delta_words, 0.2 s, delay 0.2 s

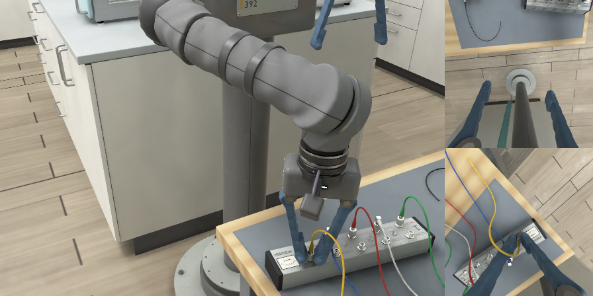R 130 491 504, 0 100 0, -99 0 14, 10. L 251 284 883, 0 100 0, -98 0 -21, 124. Camera 546, 0 52 86, 100 1 0

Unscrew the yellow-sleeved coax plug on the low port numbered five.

R up 1 ccw 58 close 10
